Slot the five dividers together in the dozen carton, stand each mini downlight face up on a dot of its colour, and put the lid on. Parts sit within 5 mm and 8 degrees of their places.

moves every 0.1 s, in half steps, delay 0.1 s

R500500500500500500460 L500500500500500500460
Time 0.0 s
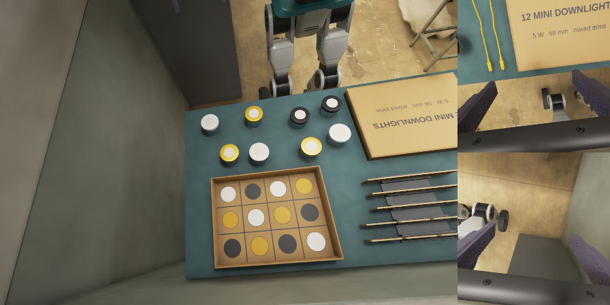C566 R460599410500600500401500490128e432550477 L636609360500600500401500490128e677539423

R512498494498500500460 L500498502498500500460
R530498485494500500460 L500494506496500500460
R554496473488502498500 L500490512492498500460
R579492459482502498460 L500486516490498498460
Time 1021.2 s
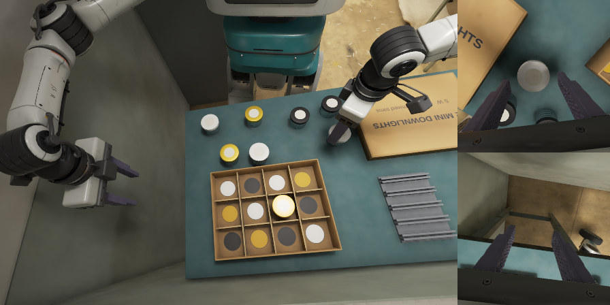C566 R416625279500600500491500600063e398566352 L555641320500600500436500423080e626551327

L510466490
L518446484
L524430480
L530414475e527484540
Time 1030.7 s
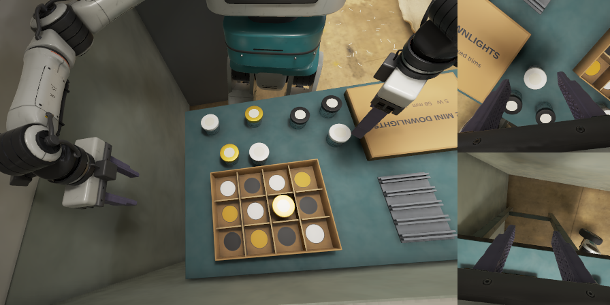C566 R416625279500600500491500600063e398566351 L563617313499600500436500423080e634547338

L518446484500500498500
L512464490
L506482496
L502494498
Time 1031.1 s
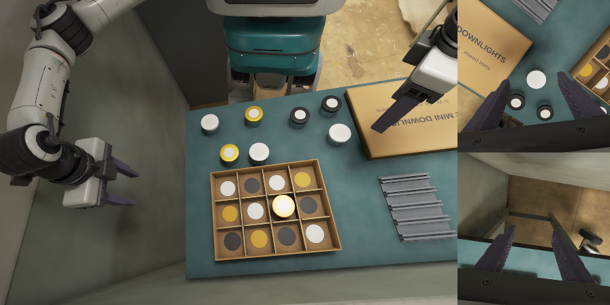C566 R416625279500600500491500600063e398566352 L566606310500600500436500423080e635546340

hold
hold
L494516504
L486534510
L478554518
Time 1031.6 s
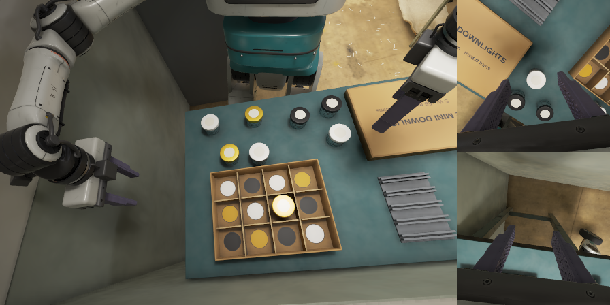C566 R416625279500600500491500600063e398566352 L566607311500600500436500423080e635546340

L470570525
L466584529e482502472
L466592529e477502466
L470586525
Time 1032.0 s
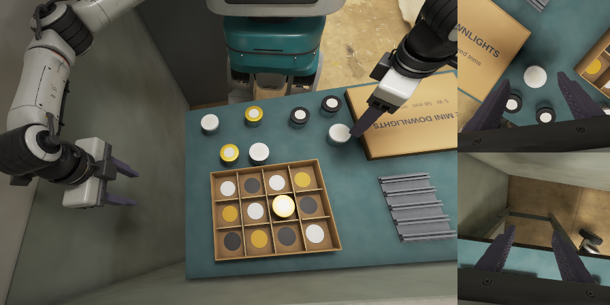C566 R416625279500600500491500600063e398566352 L560622316501600500436501423080e631546335

L478574518
L488556510
L494538504
L498520500
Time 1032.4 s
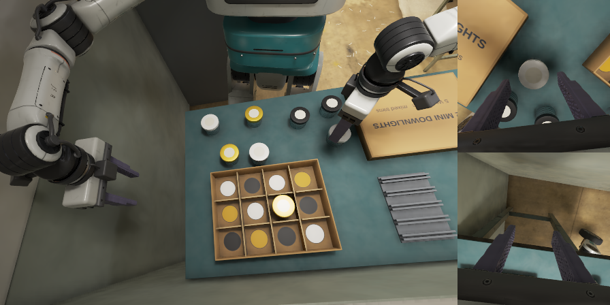C566 R416625279500600500491500600063e398566351 L555638320501600500436501423080e626549328

hold
hold
hold
L506484496
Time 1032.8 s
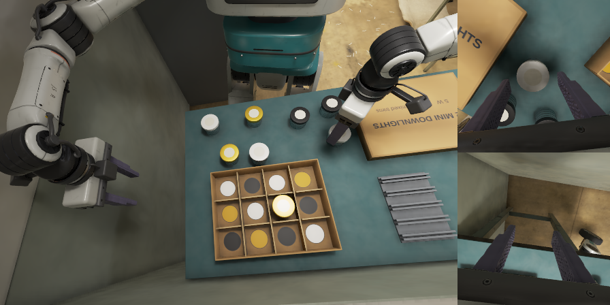C566 R416625279500600500491500600063e398566352 L555641320500600500436500423080e626550327

L512466492
L518446486
L524430482
L528414476
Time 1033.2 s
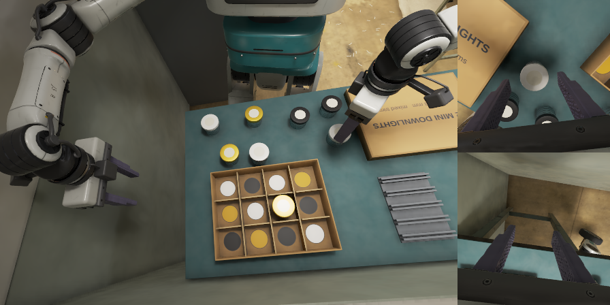C566 R416625279500600500491500600063e398566352 L558632317500600500436500423080e629549331

L532406473
L530412475
L524426480
L518446484
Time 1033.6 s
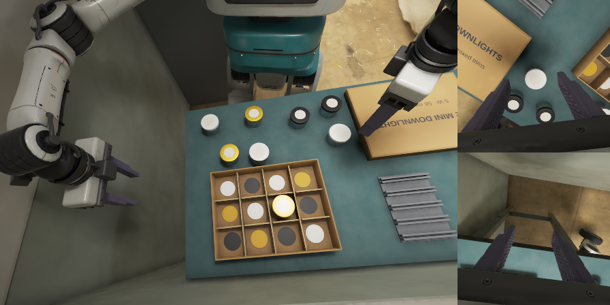C566 R416625279500600500491500600063e398566352 L564612312500600500436500423080e634548339

L512464488
L506482494
L502494498
hold
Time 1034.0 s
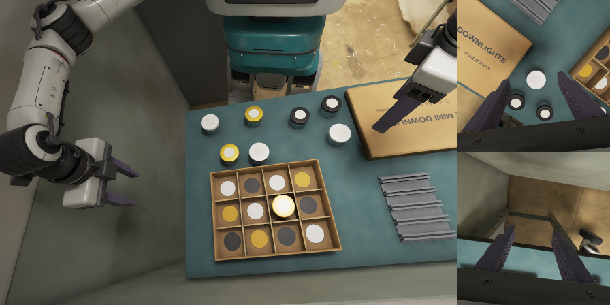C566 R416625279500600500491500600063e398566352 L566606310500600500436500423080e635547340

hold
L494516506e498496500
L486534512e498498496
L478552518e494504488
L470570525e490504480
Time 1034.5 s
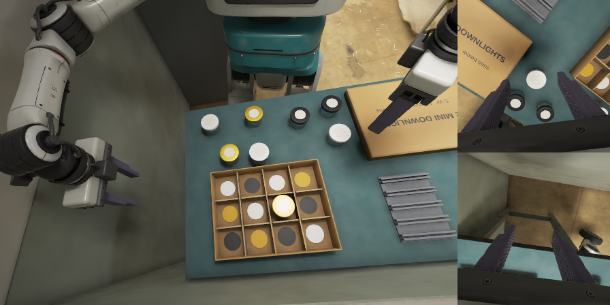C566 R416625279500600500491500600063e398566352 L565609311500600500436500423080e634546339

L466586529
L466592529
L472586524
L478574518
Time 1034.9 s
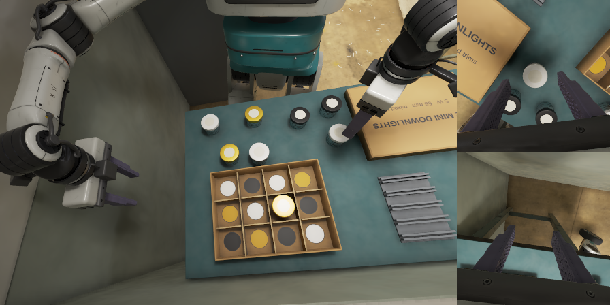C566 R416625279500600500491500600063e398566351 L558627317501600500436501423080e630548333

L488556510e488508480
L494538504e492506488
L498518500
L500506500
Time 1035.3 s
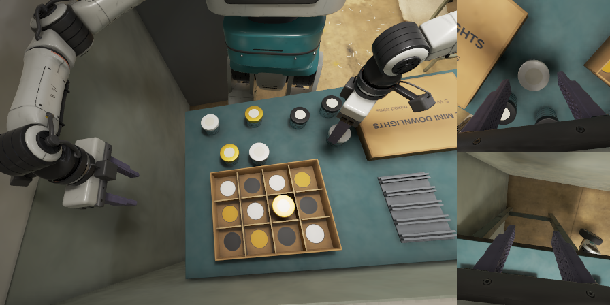C566 R416625279500600500491500600063e398566351 L555640320500600500436500423080e626550327

hold
hold
L504484496
L510466490
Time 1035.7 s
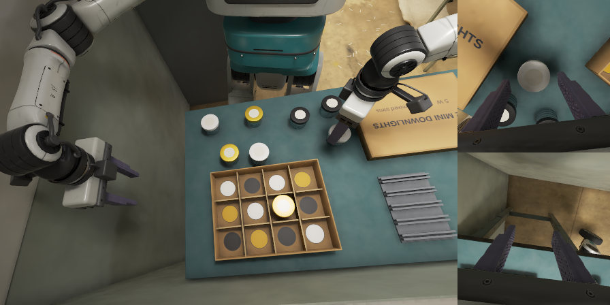C566 R416625279500600500491500600063e398566351 L555641320500600500436500423080e626551327

L518446486
L524430482
L530414475
L532406473500500500500e523486538
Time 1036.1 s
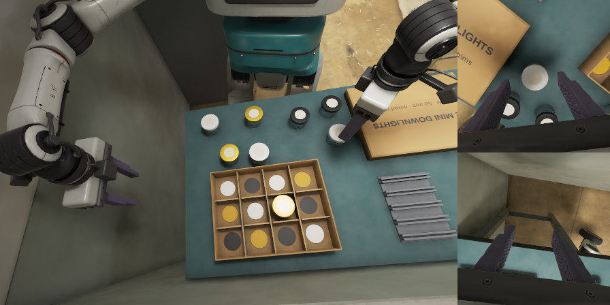C566 R416625279500600500491500600063e398566351 L559627316500600500436500423080e631550333

L530412475e517484530
L524426480
L518446484
L512464488
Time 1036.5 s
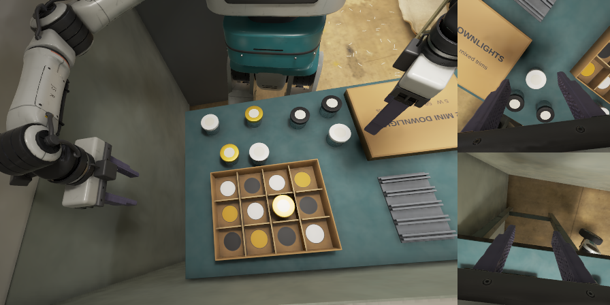C566 R416625279500600500491500600063e398566352 L565609311499600500436499423080e635547340

L506482494
L502494498
hold
hold
L494516506
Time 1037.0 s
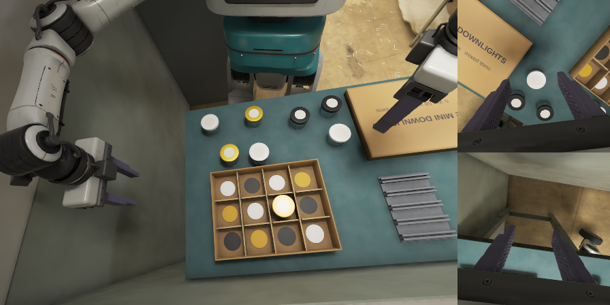C566 R416625279500600500491500600063e398566352 L566606310500600500436500423080e635546340

L486534512
L478554518
L470570525e488502480
L466584529e482502472
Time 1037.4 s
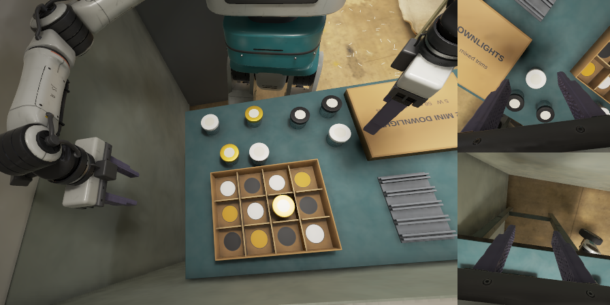C566 R416625279500600500491500600063e398566352 L564613313500600500436500423080e634547339

L466590529e473506464
L470586525
L478574518
L488556510
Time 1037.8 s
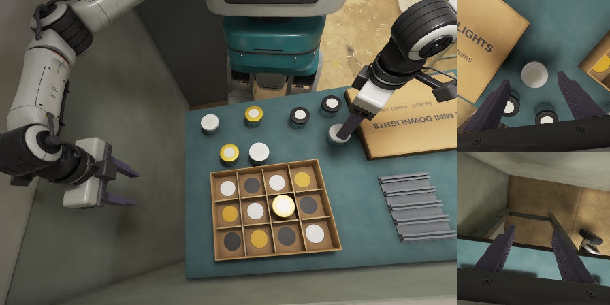C566 R416625279500600500491500600063e398566352 L557632318501600500436500423080e629548331

L494540504
L498520500
L500506500
hold
